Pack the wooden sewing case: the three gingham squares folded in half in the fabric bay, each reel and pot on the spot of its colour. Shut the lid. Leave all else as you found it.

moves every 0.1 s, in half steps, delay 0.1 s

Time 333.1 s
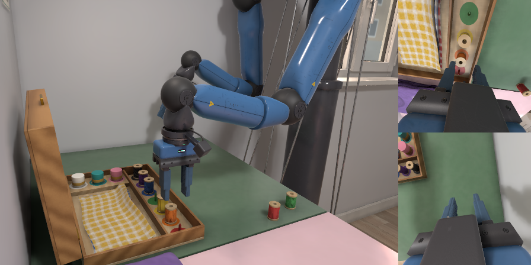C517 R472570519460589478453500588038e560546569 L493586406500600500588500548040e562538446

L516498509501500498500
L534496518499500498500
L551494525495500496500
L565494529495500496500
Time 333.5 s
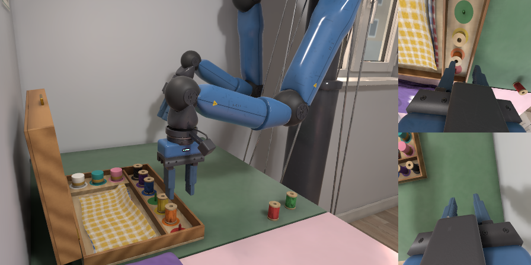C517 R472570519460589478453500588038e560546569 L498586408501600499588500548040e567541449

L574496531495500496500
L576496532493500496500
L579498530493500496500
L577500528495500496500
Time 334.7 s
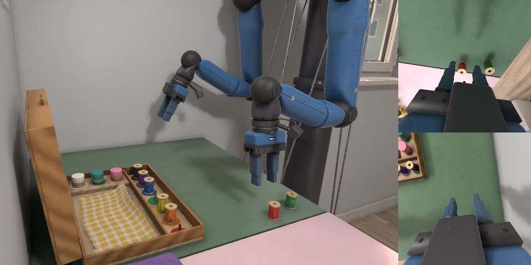C517 R472570519460589478453500588038e560546569 L554585427507599487588500548040e617544479

L567512513
L550516508
L530532504498500499500
L514546502
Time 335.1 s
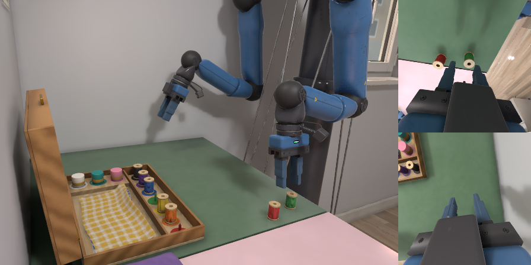C517 R472570519460589478453500588038e560546569 L567589430508599486588500548040e625540489

L506544500
L502536499
L502520501
hold
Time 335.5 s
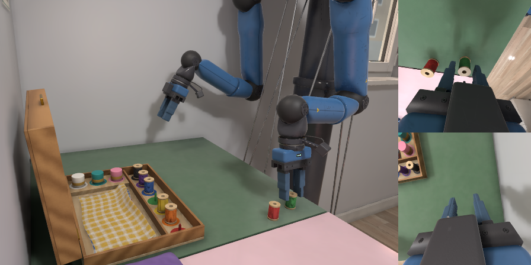C517 R472570519460589478453500588038e560546569 L568598430508599485588500548040e625539490

hold
hold
L500500500500500500481
hold
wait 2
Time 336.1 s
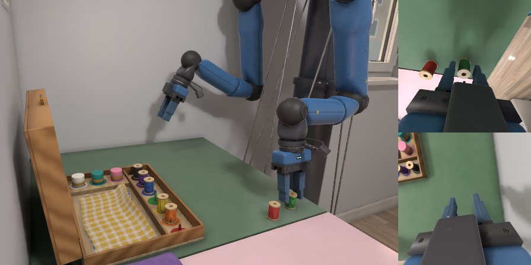C517 R472570519460589478453500588038e560546569 L569598430508599485588500548038e625539490

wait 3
L500500500500500500494
hold
hold
L498478499
L498454499
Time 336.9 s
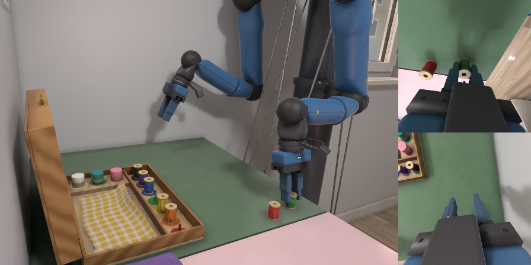C517 R472570519460589478453500588038e560546569 L569598430508599485588500548026e625539489

L496448501
L490452499
L475464499
L459478499
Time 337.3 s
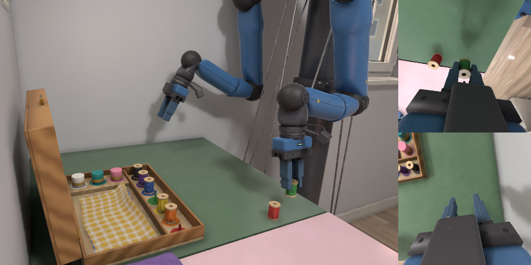C517 R472570519460589478453500588038e560546569 L567587430508599485588500548026e624540486

L438486497
L422490497
L409492497
L401492497
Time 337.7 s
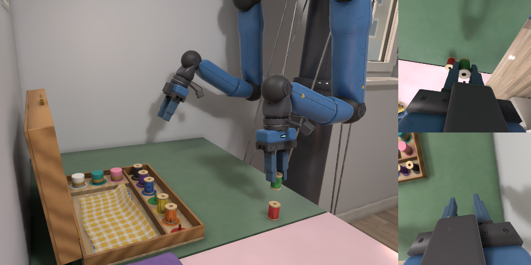C517 R472570519460589478453500588038e560546569 L552584430509598485588499548026e613545474

L397494498
L397496498
L403498498500500500500
L409498497
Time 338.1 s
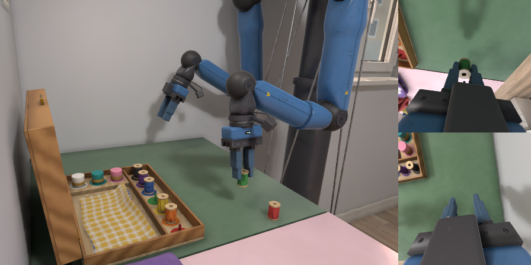C517 R472570519460589478453500588038e560546569 L529583429509598485588499548026e593547464

L409498497
L405500496
L403502498
L401502497
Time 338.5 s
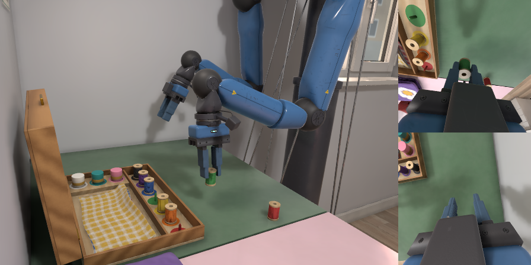C517 R472570519460589478453500588038e560546569 L511583428510598485588499548026e579546460

L405502498
L411502498
L422504497
L434506498
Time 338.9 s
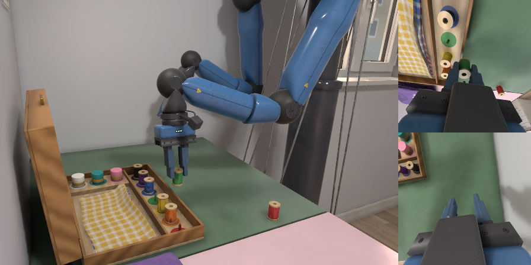C517 R472570519460589478453500588038e560546569 L488584427510598485588499548026e557538456

L454510500
L473516499
L486524498
L492528500
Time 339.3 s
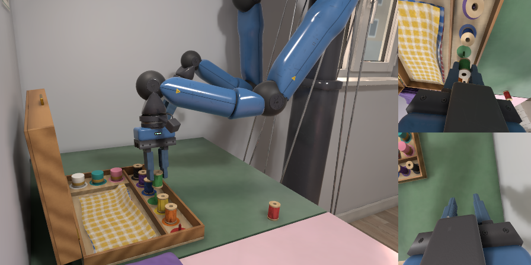C517 R472570519460589478453500588038e560546569 L479587427509598485588499548026e551535455

L498518499
L500506500
hold
hold
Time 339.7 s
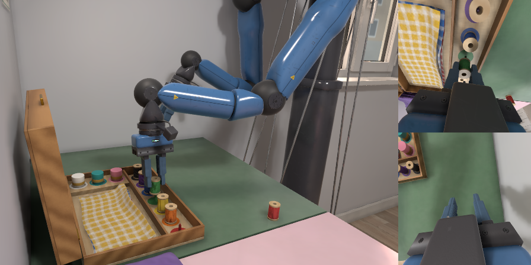C517 R472570519460589478453500588038e560546569 L478591427509598485588499548026e551535455

hold
L502500501
L501502502
L501506502
L502508501
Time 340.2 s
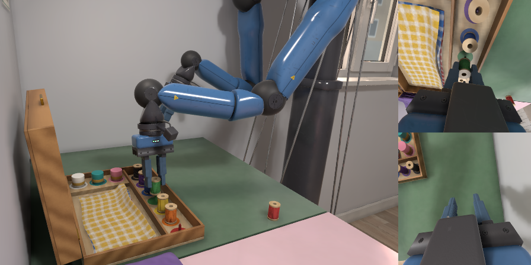C517 R472570519460589478453500588038e560546569 L479591427509598485588499548026e551535455

L500508500
L500508500
L500508500
L500508500
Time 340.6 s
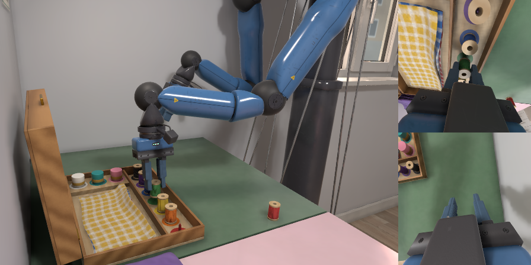C517 R472570519460589478453500588038e560546569 L479593427509598485588499548026e551535455

L500508500
L500508500
L500508500
L500508500
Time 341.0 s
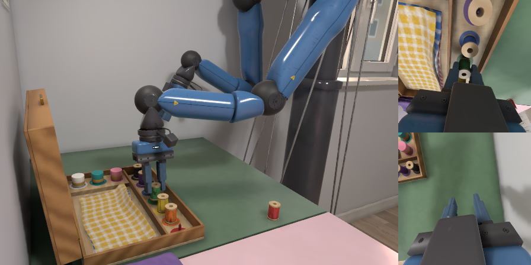C517 R472570519460589478453500588038e560546569 L479595427509598485588499548026e551535455

L500508500
L500508500
hold
L502502501
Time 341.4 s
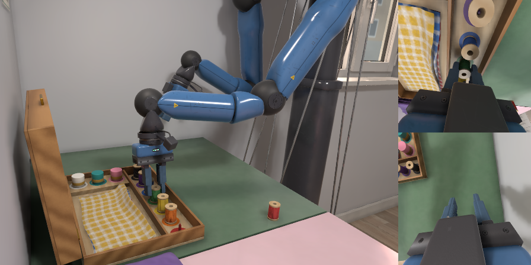C517 R472570519460589478453500588038e560546569 L478597427509598485588499548026e551535455

hold
hold
L502502501500500500514
hold
hold
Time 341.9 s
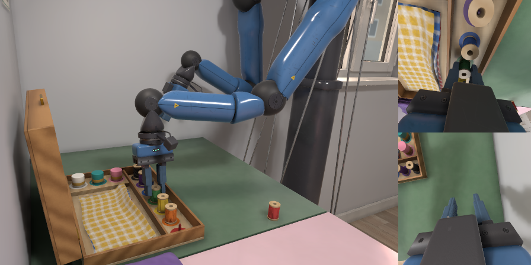C517 R472570519460589478453500588038e560546569 L479597427508599485588500548026e551535455

hold
hold
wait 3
L498494499
L498486501
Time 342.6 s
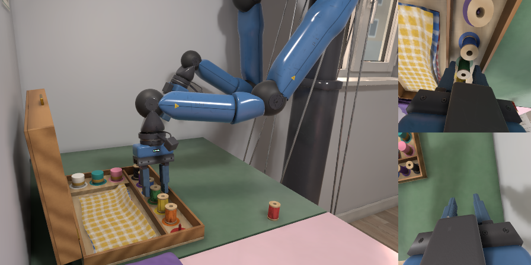C517 R472570519460589478453500588038e560546569 L479597427509598485588500548040e551535455

L499476502
L502468501
L504466499
L509468498
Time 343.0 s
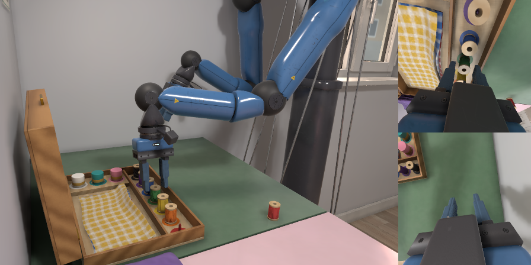C517 R472570519460589478453500588038e560546569 L479591428508599485588500548040e552535455

L511474499
L511482499
L509490498
hold
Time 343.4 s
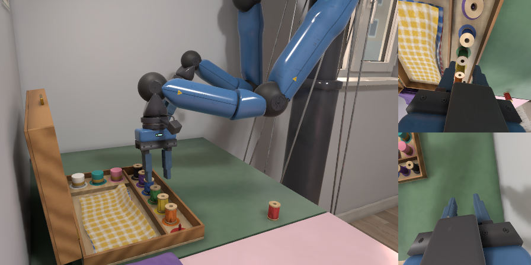C517 R472570519460589478453500588038e560546569 L481586427508599485588500548040e553536455

hold
hold
L515498498
L535496495
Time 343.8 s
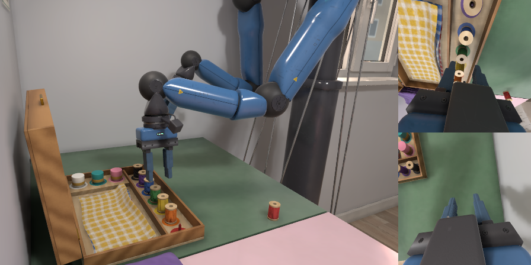C517 R472570519460589478453500588038e560546569 L482586427509598485588500548040e554537455

L554496492
L567496492
L575496490
L576496488
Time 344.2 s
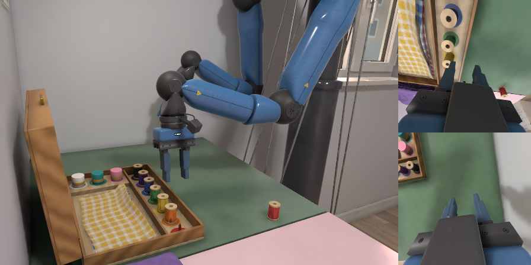C517 R472570519460589478453500588038e560546569 L496585425508599485588500548040e566542457

L577498491
L578500489
L578500489
L578500489
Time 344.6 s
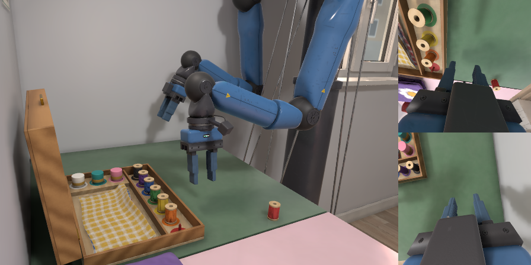C517 R472570519460589478453500588038e560546569 L513585423508599485588500548040e581546460

L583502486
L589502486
L594504485
L594506485
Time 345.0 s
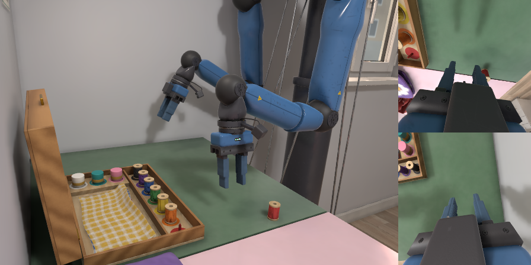C517 R472570519460589478453500588038e560546569 L530585420508599485588500548040e592547464

L589508486
L579510487
L560514488
L542520491
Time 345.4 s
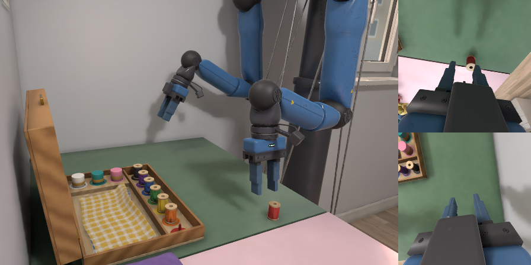C517 R472569519460589478453500588038e560546569 L550587417508599485588500548040e607546474

L524532494
L512544495
L505546497
L502536499
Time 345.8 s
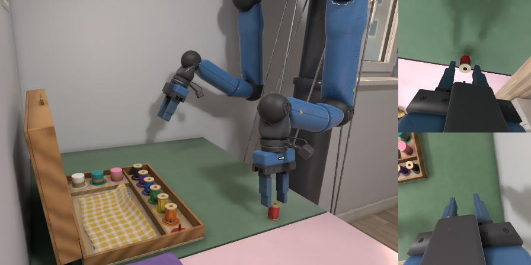C517 R472570519460589478453500588038e560546569 L553596416509599485588500548040e609546476

L500518500
L500504500
hold
hold
L500500500500500500481
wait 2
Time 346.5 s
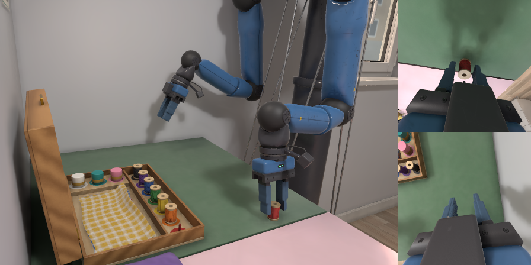C517 R472570519460589478453500588038e560546569 L554599416509598485588500548040e609546477

hold
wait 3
L500498500500500500494
hold
L500500500
